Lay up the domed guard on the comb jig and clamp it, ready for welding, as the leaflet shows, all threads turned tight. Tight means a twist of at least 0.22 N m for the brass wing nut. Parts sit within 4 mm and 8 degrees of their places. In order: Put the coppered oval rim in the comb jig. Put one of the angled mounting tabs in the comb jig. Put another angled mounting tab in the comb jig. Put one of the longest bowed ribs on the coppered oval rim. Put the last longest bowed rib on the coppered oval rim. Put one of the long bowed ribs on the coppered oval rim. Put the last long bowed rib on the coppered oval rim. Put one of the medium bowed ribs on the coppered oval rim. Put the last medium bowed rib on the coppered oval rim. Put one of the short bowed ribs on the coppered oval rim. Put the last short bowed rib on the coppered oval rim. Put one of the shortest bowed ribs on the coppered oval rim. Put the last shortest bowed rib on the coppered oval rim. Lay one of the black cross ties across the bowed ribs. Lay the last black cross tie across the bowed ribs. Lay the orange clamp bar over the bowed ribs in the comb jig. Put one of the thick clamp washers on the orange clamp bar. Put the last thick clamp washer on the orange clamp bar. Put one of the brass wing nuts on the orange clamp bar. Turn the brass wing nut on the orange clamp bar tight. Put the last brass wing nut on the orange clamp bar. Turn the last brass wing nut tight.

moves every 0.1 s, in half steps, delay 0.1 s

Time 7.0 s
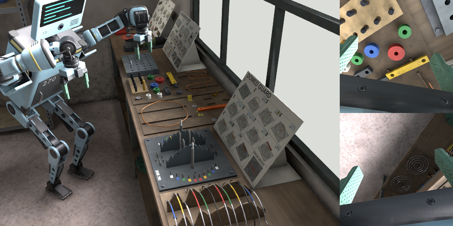C531 R391670586500600500551500586110e318635571 L457674705501600500551500586110e429639774

hold
R500496500 L500496500
R500486500e508512494 L500484500e509512496
R498472501e512512493 L498470501e513512494
R500462500e512500497 L500464500e510500493
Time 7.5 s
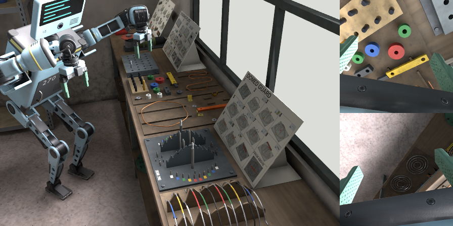C531 R391667586500600500551500586110e319636570 L457671705501600499551500586110e429640773

R498452501e513488501 L500454500499500498500e507488490
R498444501e513482505 L499444498e505482487
R499446498499500498500e513480505 L500446500e504480485
R500456500e509476505 L500456500e501478488
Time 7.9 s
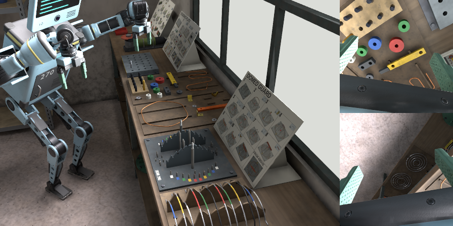C531 R391656587500600500551500586110e322634571 L456660705502600499551500586110e431638771

R500464500e507474506 L500464500e501476493
R500466500e504470505 L500466500e499476494
R500462500e502464505 L500462500e499470494
R500460500e501460506 L500460500e497464497
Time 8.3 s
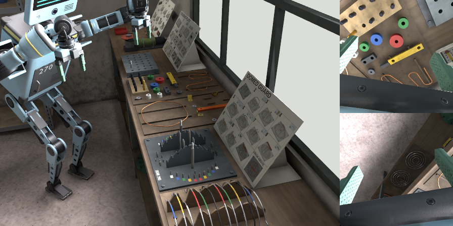C531 R391648586501600500551500586110e323628572 L457651705501600499551500586110e431633769

R500458500e501458506 L500460500e497462497
R500458500e501458506 L500458500e497460497
R500456500e499456507 L500456500e495456498
R500464500e499460507 L500464500e496460500
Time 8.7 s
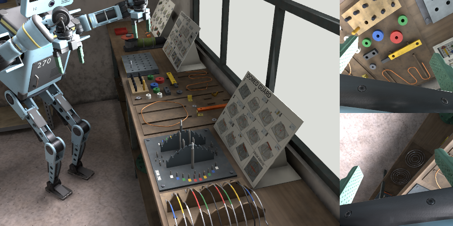C531 R391638586501600500551500586110e323619573 L457642705502600499551500586110e430624769

R500470500e500466504 L500468500e495466498
R502470499e502468505 L499468498e497466497
R502474499501500502500e500468504 L499474498e496468500
R502486499e497476503 L502488499501500502500e496476502
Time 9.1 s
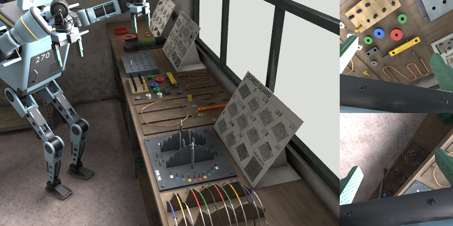C531 R391631586500600500550500586110e323611574 L456635705501600499551500586110e429616768

R502500499 L503500501
hold
hold
hold
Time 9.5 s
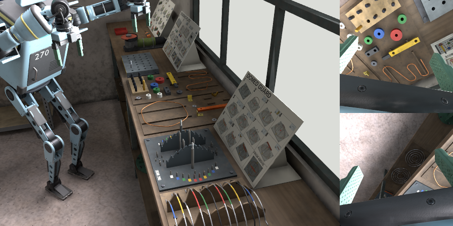C531 R391631586499600500550500586110e323609574 L457635705500600500551500586110e429613768

hold
B501499500
B504497502
L501500497 B508494505
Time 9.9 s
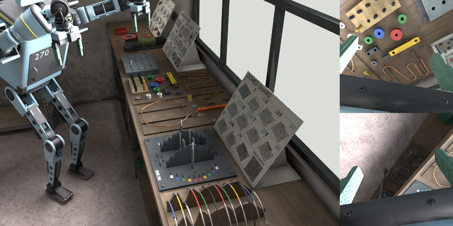C531 R391630586500600500550500586110e323609574 L457634705501600500551500586110e429613768

B513490509
B518486512
L501500497 B523482515
B528479517
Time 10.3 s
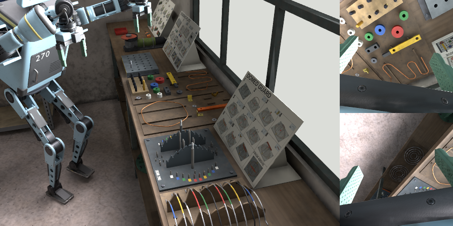C531 R398630582500600500548500588110e328609569 L460634702501600499548500588110e430613765

B532476520
B536474522
B539471524
B542469526
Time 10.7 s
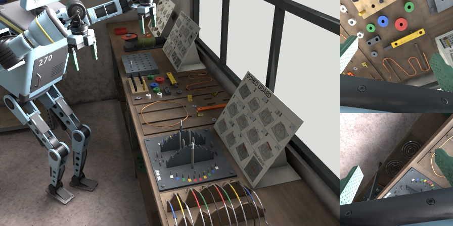C531 R413630571500600500542500591110e343609555 L467634695501600500543500590110e433613757

B544467528
B546466529
B548465530
B550464531
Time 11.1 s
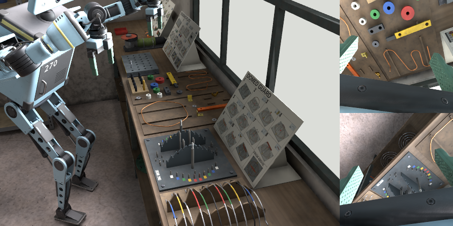C531 R434630558500600500534500594110e366609537 L477634687501600500535500594110e438613746

B550463531
B550463531
B550463531
B549464530
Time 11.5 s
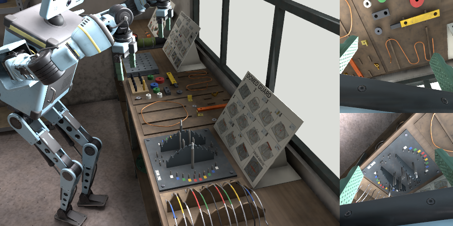C531 R459630547500600500525500597110e393609519 L490634679501600500526500597110e445613734

B548465529
B546466529
B543468528
B540470525
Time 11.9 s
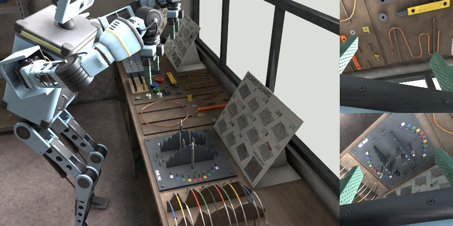C531 R484630538500600500516500599110e420608504 L503634672501600500517500599110e453613723

B537473523
B533475521
B529478518
B525481515
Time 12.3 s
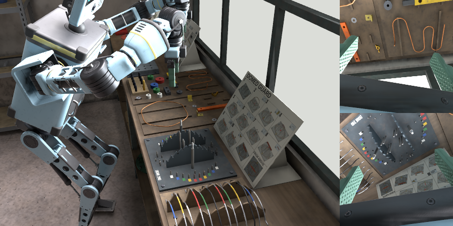C531 R503630533500600500510500600110e443608494 L512634668501600500510500599110e460613715

B521484513
B516488510
B511492507
B506495504
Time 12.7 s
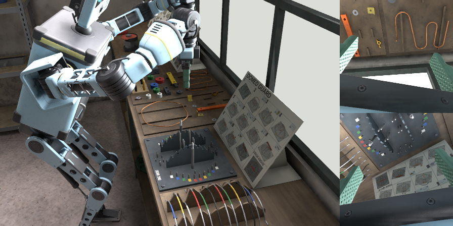C531 R513631530500600500506500600110e456608489 L518634666501600500507500600110e464613710

hold
hold
hold
hold
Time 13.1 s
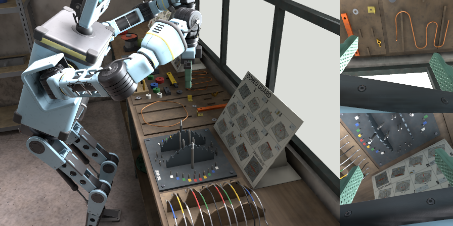C531 R514630530500600500506500600110e458608488 L518634666501600500506500600110e464613709

hold
hold
hold
hold
R494504507500494500460 L500504496500504500460
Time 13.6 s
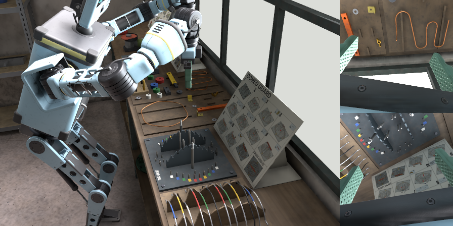C531 R514630530500600500506500600110e458608488 L518634666501600500506500600110e464613709

R488510516500488500460e496496495 L500508489500508500460e499494498
R479516527500478500460e492490492 L497512479500512500460e497486497
R470520535500470500460e490488491 L495516474500516500460e498486496
R466524541500466500460e489484494 L494522467500522500460e502488495
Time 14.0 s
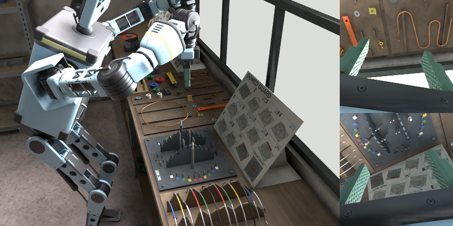C531 R511632533500600500496500600081e457608487 L518636663501600500511500599073e464612709

R466526546500464500460e489480496 L495526463500524500460e502486490
R466524546500464500463e489476500 L496526462500526500472e503488492
R463526545500464500500e495484502 L494526461498526501500e507498490
R463526545500464500500e502498504 L494526461498526501500
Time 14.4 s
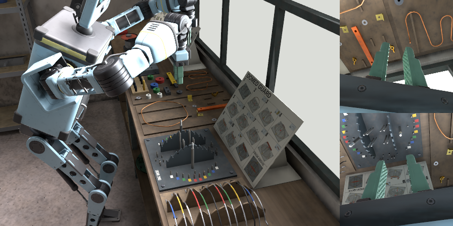C531 R504638543500600499470501595024e455603487 L517641656501600500529500596016e465609707

R465526544501464502500e507506506 L496528460500526500500
R466526546501464502500 L496526460500526500500
R464526547500464500500 L496526460500526500500
R463528545500464500500 L496528460500526500500
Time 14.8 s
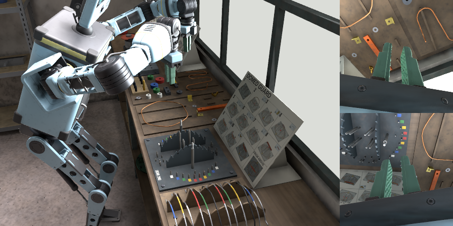C531 R496644553500600499445500584016e456604488 L516647647500600500547500588016e468611704

R465526544502464499500 L493526459500526500500
R465526544501464502500 L493526459500526500500
R465526544501464502500 L496526460500526500500
R466526546500464500500 L496526462498526501500
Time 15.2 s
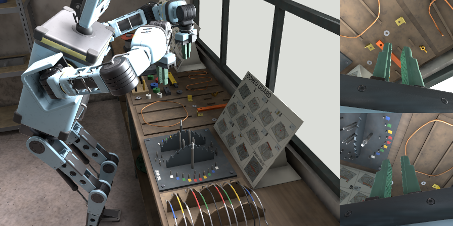C531 R487649562500600500424500565016e459606492 L515653638500600500564500577016e471614699

R464528547500464500500e515502524 L495526463498526501500
R463526545500464500500e517504528 L495526465500526500500
R465526544500464500500e518508531 L496524467499526498500
R467526543500464500500 L496522471499526498500
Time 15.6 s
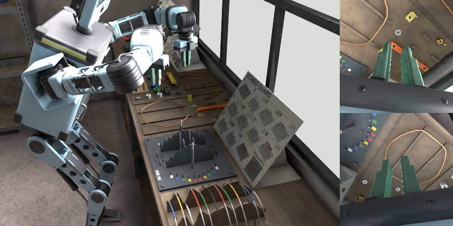C531 R479655572500600499409500542016e463608497 L514659630500600500578500563016e474616694

R466526541500464500500 L496522471500526500500
R469522538500464500500 L497520473500526500500e510504478
R473524534501464502500 L498522475500526500500e506502484
R476522530501464502500 L497520477500526500500
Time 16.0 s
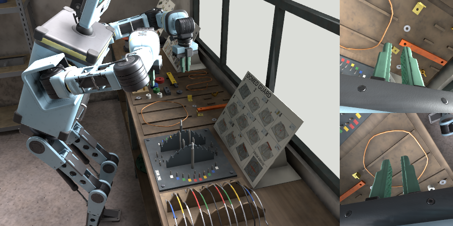C531 R472661581500600499401501516016e467610505 L513663624500600500589500546016e476618690

R478522529500464500500 L497522477500524500500
R479520527500464500500 L497528473500520500500
R480520524500466500500 L495536469498516501500
R475534533502474499500 L495550463
